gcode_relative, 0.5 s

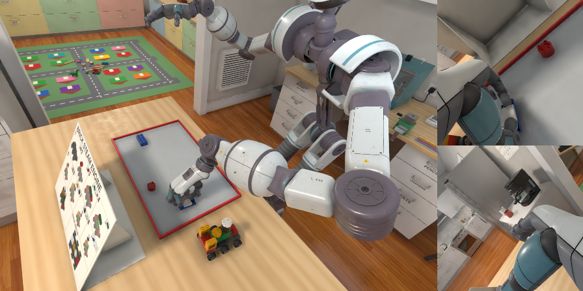R 629 -411 457, 53 81 -25, 82 -57 -9, 119, tips 21 -14 152, 30 130 154, 6 130 155. L 658 249 25, -4 13 -99, -97 -25 1, 13, tips 25 -33 135, 28 -78 136, 9 -56 79. Base. Camera 765 741 783, -29 -68 -67, -95 30 10

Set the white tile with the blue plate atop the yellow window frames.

T2 G91 G1 X0.0 Y0.6 Z3.1 A0.0 B0.0 C-0.2 S0.0
T2 M100 (thumb) -1.5 10.4 5.2
T2 M100 (index) -2.2 -9.4 5.0
T2 M100 (middle) 0.0 -0.5 -1.4
